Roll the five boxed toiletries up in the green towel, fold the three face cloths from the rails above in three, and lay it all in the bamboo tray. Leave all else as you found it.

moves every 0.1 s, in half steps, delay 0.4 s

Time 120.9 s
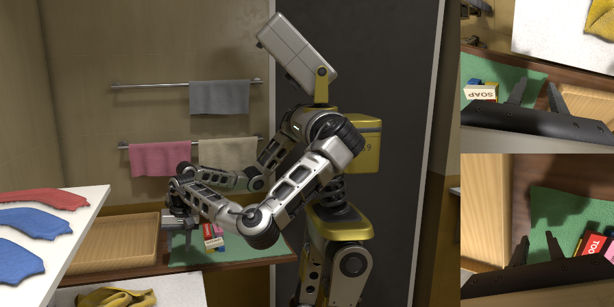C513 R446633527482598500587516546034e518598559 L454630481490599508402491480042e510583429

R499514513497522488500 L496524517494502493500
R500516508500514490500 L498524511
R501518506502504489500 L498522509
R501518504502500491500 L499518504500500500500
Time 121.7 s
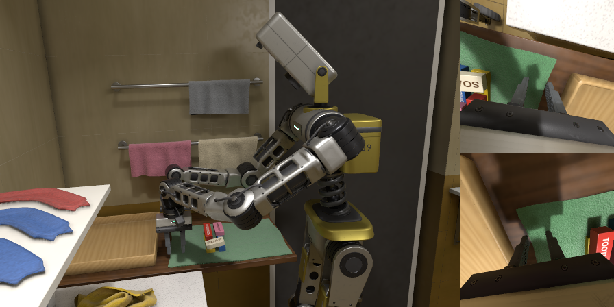C513 R444639534497600499599503516034e514594557 L451639491500600500401500483034e505582444

hold
hold
R500502500 L500502500
R500504500
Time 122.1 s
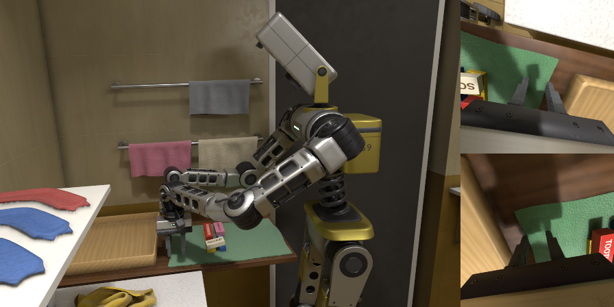C513 R444640534499600500599501516034e513593557 L451641492500600500401500483034e506582445

R502506501501498498500 L502504500
R502506501 L502504501
R502504500 L502504500
R502504500 L500504500
hold
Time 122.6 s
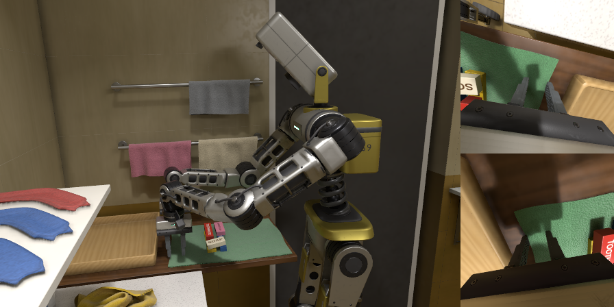C513 R444641534500600500599500516034e513593557 L451641492500600500401500483034e506582445

R500502500
hold
hold
hold
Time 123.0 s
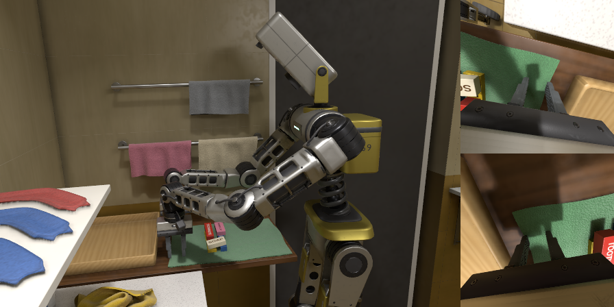C513 R445642534500600500599500517034e513593557 L451642492500600500401500483034e506583445

R500502500 L500502500
R500504500 L500506500
R500506500 L500508500
R500506500 L500508500
L500508500
R500506500 L500508500
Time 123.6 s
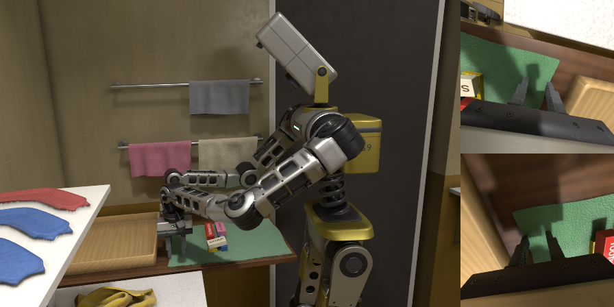C513 R445642534500600500599500517034e513593557 L451642492500600500401500483034e506583445

hold
R500508500500500500494 L500508500500500498494
hold
hold
hold
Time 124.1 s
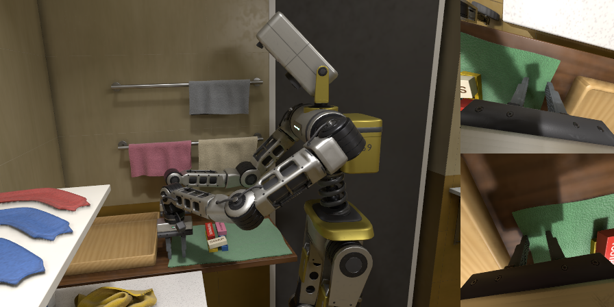C513 R445642534500600500599500517034e513593557 L451643492500600500401500483034e506583445

R500506500500500500495 L500508500500500500495
hold
R500508500500500498494 L501508498500500500494
hold
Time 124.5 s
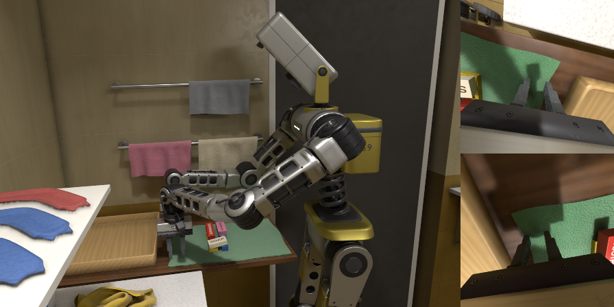C513 R445642534500600500599500517029e513593557 L451643492500600500401500483029e506583446

R500506500500500500495 L500508498500498500495
hold
R500508502500500500496 L500508498500500500496
hold
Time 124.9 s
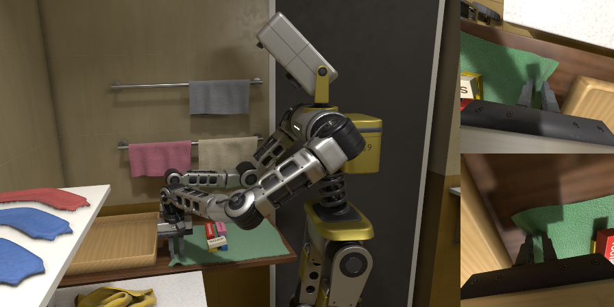C513 R445642534500600500599500517018e513593556 L452643492500600500401500483018e506583445

R500508502500500498497 L500508498500500500496
hold
hold
hold
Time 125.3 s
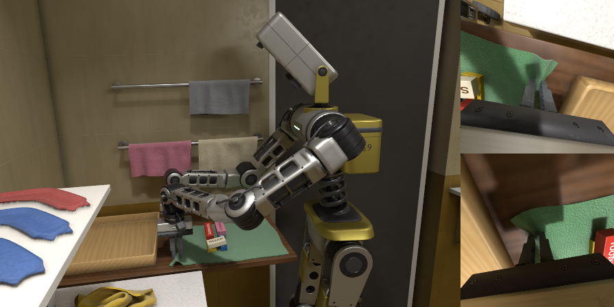C513 R445642534500600500599500517010e513593557 L451643492500600500401500483010e506583445

hold
hold
L501510498
R500510502
L500508498
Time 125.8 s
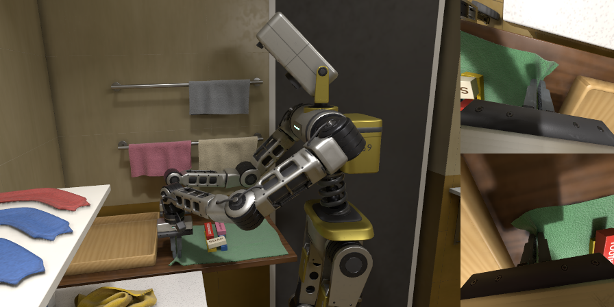C513 R445642534500600500599500517006e513593557 L451643492500600500401500483005e506583445

R500508502
hold
hold
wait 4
L501510498
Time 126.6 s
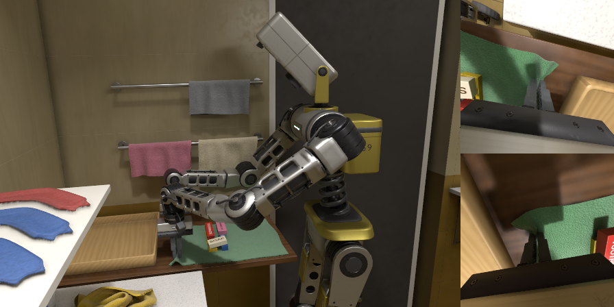C513 R445642534500600500598500517006e513593557 L451643492500600500401500483005e506583445

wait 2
R500510502 L500508498
hold
R500508502
L500510498
hold
L501508498
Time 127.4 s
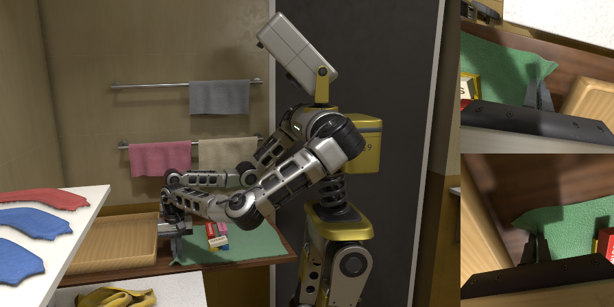C513 R445642534500600500599500517006e513593557 L451643492500600500401500483005e506583445

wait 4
L500510498
hold
R500510502
hold
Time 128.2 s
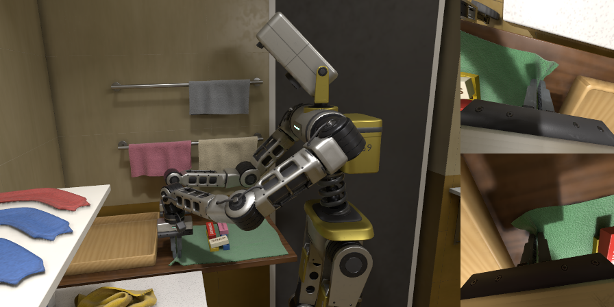C513 R445642534500600500598500517006e513593557 L451643492499600500401499483005e506583445

L500508498
hold
R500508502
hold
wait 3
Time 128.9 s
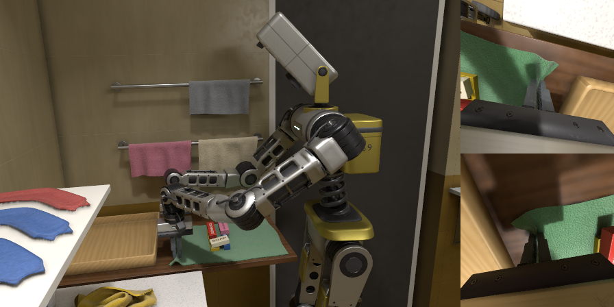C513 R445642534500600500598500517006e513593557 L451643492500600500401500483005e506583445

hold
hold
L501510498
hold
R500510502 L500508498
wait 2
R500508502 L500510498
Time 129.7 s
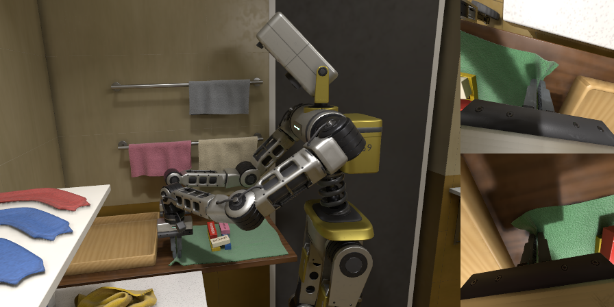C513 R445642534500600500598500517006e513593557 L451643492499600500401499483005e506583445

hold
hold
L501508498
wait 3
L500510498
R500510502
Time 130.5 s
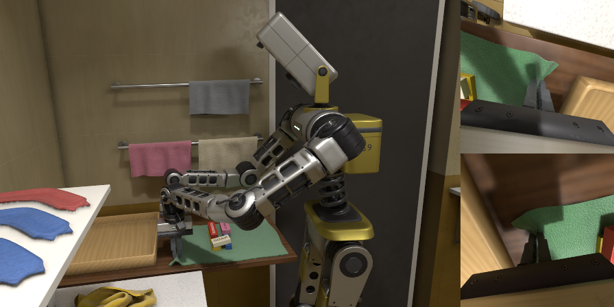C513 R445642534500600500598500517006e513593557 L451643492499600500401500483005e506583445

hold
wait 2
Re506506488
hold
hold
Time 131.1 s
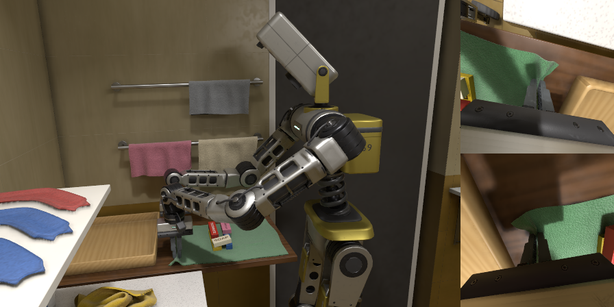C513 R445642534500600500598500517006e513593557 L451643492499600500401500483005e506583445

hold
R501504504499500506500 L502502501497500505500
R501496506499500513500 L503494505496500511500
R506486509498502519500 L508482506496500517500
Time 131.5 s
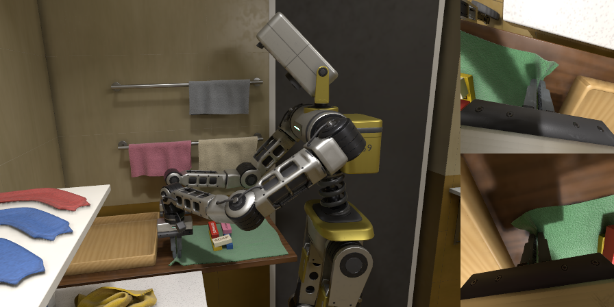C513 R445642534500600500598500517006e513593555 L451643492500600500401500483005e506583445

R508474506496502526495 L510470508495500524500
R511464504495500530500 L514462505494500528500
R515458505495500530500 L515458505495500530500
R517456504495500530500 L517458502495500530500
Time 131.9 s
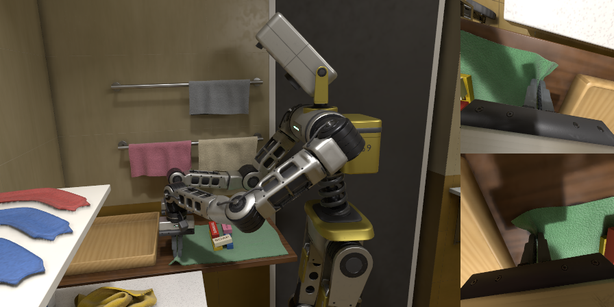C513 R445641535494600499598506517005e516596556 L452642493494600499402494483004e507584444

R519458504495500530500 L519460504495500530500
R521466503494500528500e552526512 L519466504494500528500
R519474504496500526500 L519472504495500524500
R515480503498500519500 L515480503496500519500
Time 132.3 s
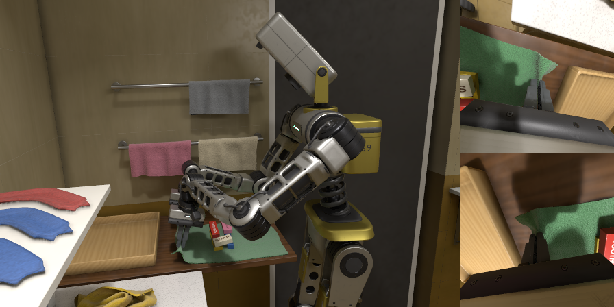C513 R448632536470595495594530516003e528605562 L455632494471595494406470484004e510586436

R511488502499500513500 L511488502497500513500
R506494501 L507496503499500506500
R502498501499500502500
R500500500 L500500500
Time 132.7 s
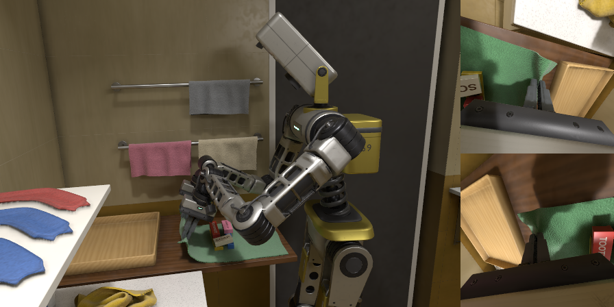C513 R452626536454589493587546515003e536609564 L459626495455589492412454485004e511587433

hold
hold
hold
hold
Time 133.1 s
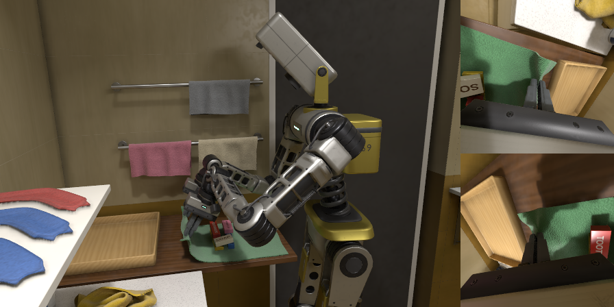C513 R453625536451587492585550515003e540610565 L460625495451587491414450485004e512587433

hold
B492500500
B477500500
B461500500
B451500501
B448500501
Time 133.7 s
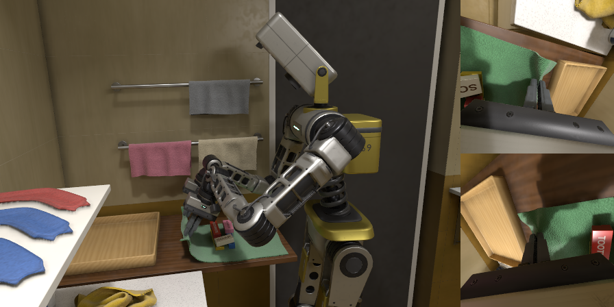C513 R453625536451587492586550515003e540610565 L460625495451587491414451485004e512587433

B452500501
B463500500
R498502500 B479500500
hold
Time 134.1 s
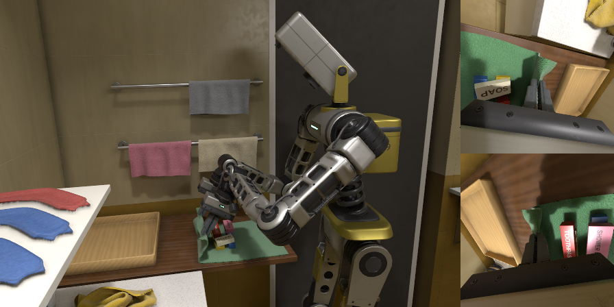C513 R470625536451587492585550515003e554610565 L477625495451587491414451485004e526587433

hold
hold
hold
hold
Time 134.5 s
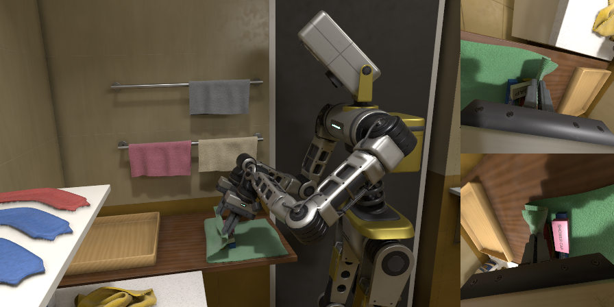C513 R484625536451587492585550515003e570610566 L491625495451587491415450485004e543587433

hold
R481498505 L481498505
R459494508 L461494507
R436494507 L438494508
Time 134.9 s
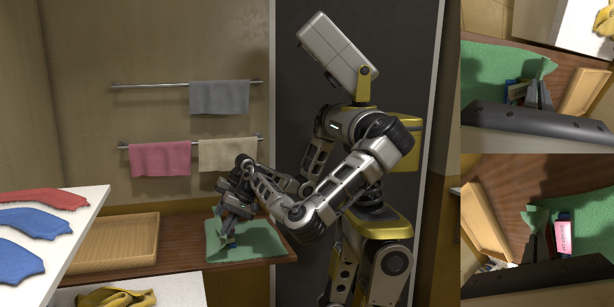C513 R483625537451587492586550515003e570610566 L490625495451587491414450485004e542587433

R425500503 L423500504
R415512495500500498500 L415512495501500498500
R409526488501500494500 L411526488503500493500
R414538483502500491500 L414540485502502491500
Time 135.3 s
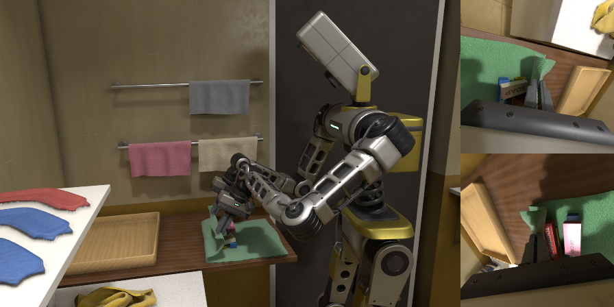C513 R476624538451587492586549515003e563608565 L483624496451587491414451485004e539585436

R427546484502500491500 L425546487502502491500
R444548488500500492500 L442548489502500491500
R455544492501500494500 L457546493503500493500
R470536495501500496500 L470536495503500495500
